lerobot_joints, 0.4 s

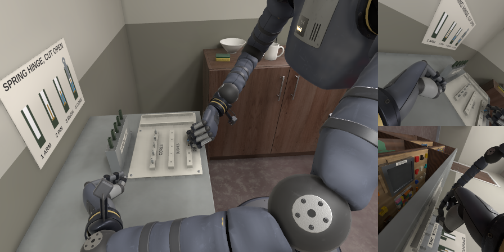R joints 6 39 -58 116 -16 -18 -31, 419 -27 30, 90 14 -41, -15 99 1, 0, tips 18 38 106, 19 52 108, 7 44 68, -10 41 60, -22 40 55. L joints 44 30 -51 46 135 -63 -26, 592 139 68, -37 -86 -34, -92 40 0, 0, tips 13 -39 123, 21 -48 125, 4 -49 125, -12 -51 122, -28 -53 110. Torso joints 789. Base. Camera 436 547 499, -4 -81 -58, -100 7 -3
{"right_j1.pos": 5.7, "right_j2.pos": 39.0, "right_j3.pos": -58.0, "right_j4.pos": 115.8, "right_j5.pos": -16.1, "right_j6.pos": -18.1, "right_j7.pos": -31.3, "right_grip.pos": 0, "right_thumb_x.pos": 17.6, "right_thumb_y.pos": 38.0, "right_thumb_z.pos": 106.1, "right_index_x.pos": 19.2, "right_index_y.pos": 52.2, "right_index_z.pos": 108.3, "right_middle_x.pos": 6.6, "right_middle_y.pos": 44.2, "right_middle_z.pos": 68.0, "right_ring_x.pos": -10.0, "right_ring_y.pos": 41.5, "right_ring_z.pos": 60.1, "right_little_x.pos": -21.6, "right_little_y.pos": 40.1, "right_little_z.pos": 54.9, "left_j1.pos": 43.8, "left_j2.pos": 30.2, "left_j3.pos": -50.9, "left_j4.pos": 45.9, "left_j5.pos": 135.3, "left_j6.pos": -63.3, "left_j7.pos": -25.9, "left_grip.pos": 0, "left_thumb_x.pos": 13.4, "left_thumb_y.pos": -39.4, "left_thumb_z.pos": 123.1, "left_index_x.pos": 21.2, "left_index_y.pos": -48.5, "left_index_z.pos": 125.0, "left_middle_x.pos": 3.8, "left_middle_y.pos": -49.2, "left_middle_z.pos": 124.6, "left_ring_x.pos": -12.3, "left_ring_y.pos": -50.9, "left_ring_z.pos": 121.8, "left_little_x.pos": -27.6, "left_little_y.pos": -53.1, "left_little_z.pos": 109.6, "t1.pos": 789.0, "forward.pos": 0.0, "left.pos": 0.0, "turn_left.pos": 0.0}

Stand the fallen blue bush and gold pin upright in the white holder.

{"right_j1.pos": 5.6, "right_j2.pos": 39.1, "right_j3.pos": -57.9, "right_j4.pos": 115.6, "right_j5.pos": -16.0, "right_j6.pos": -17.7, "right_j7.pos": -31.2, "right_grip.pos": 0, "right_thumb_x.pos": 17.8, "right_thumb_y.pos": 39.9, "right_thumb_z.pos": 105.3, "right_index_x.pos": 19.5, "right_index_y.pos": 50.3, "right_index_z.pos": 107.3, "right_middle_x.pos": 6.5, "right_middle_y.pos": 44.3, "right_middle_z.pos": 67.3, "right_ring_x.pos": -10.1, "right_ring_y.pos": 41.4, "right_ring_z.pos": 59.6, "right_little_x.pos": -21.0, "right_little_y.pos": 40.2, "right_little_z.pos": 54.6, "left_j1.pos": 43.8, "left_j2.pos": 30.2, "left_j3.pos": -50.9, "left_j4.pos": 45.9, "left_j5.pos": 135.3, "left_j6.pos": -63.3, "left_j7.pos": -25.9, "left_grip.pos": 0, "left_thumb_x.pos": 14.3, "left_thumb_y.pos": -42.2, "left_thumb_z.pos": 122.8, "left_index_x.pos": 22.1, "left_index_y.pos": -51.0, "left_index_z.pos": 124.8, "left_middle_x.pos": 3.9, "left_middle_y.pos": -49.3, "left_middle_z.pos": 123.9, "left_ring_x.pos": -12.3, "left_ring_y.pos": -51.2, "left_ring_z.pos": 121.7, "left_little_x.pos": -27.5, "left_little_y.pos": -53.5, "left_little_z.pos": 109.6, "t1.pos": 789.0, "forward.pos": 0.1, "left.pos": 0.0, "turn_left.pos": 0.0}
